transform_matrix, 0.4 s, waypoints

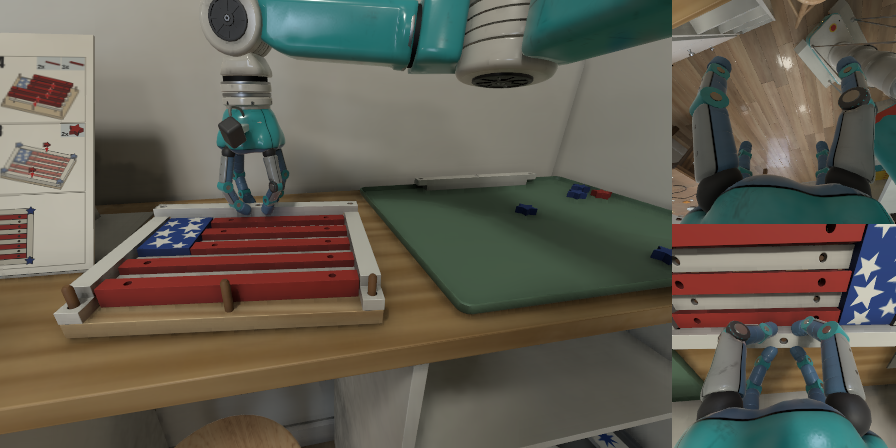R 535 -218 54, -1 1 -100, 99 17 -1, 24, tips 0 -19 122, 20 0 122, 0 19 123, -20 0 122. L 332 249 203, 0 0 -100, 0 -100 0, 126, tips 0 73 123, 73 0 123, 0 -73 123, -73 0 123. Base. Head -38 24. Camera 150 -57 202, 72 -56 -41, -62 -79 0
right matrix: -0.170 0.985 -0.010 0.535 0.985 0.170 0.012 -0.218 0.013 -0.008 -1.000 0.054; gripper: 0.024; thumb: 0.000 -0.019 0.122; index: 0.020 0.000 0.122; middle: 0.000 0.019 0.123; ring: -0.020 0.000 0.122
left matrix: 1.000 0.000 -0.002 0.332 0.000 -1.000 0.000 0.249 -0.002 0.000 -1.000 0.203; gripper: 0.126; thumb: 0.000 0.073 0.123; index: 0.073 0.000 0.123; middle: 0.000 -0.073 0.123; ring: -0.073 0.000 0.123
base: 0.000 0.000 0.000
head: -0.663 0.420

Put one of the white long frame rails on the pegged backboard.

right matrix: -0.168 0.986 -0.010 0.536 0.986 0.168 0.010 -0.218 0.012 -0.008 -1.000 0.049; gripper: 0.009; thumb: 0.000 -0.001 0.113; index: -0.003 0.000 0.109; middle: 0.000 -0.005 0.109; ring: 0.004 0.000 0.108
left matrix: 1.000 0.000 -0.001 0.332 0.000 -1.000 0.000 0.249 -0.001 0.000 -1.000 0.203
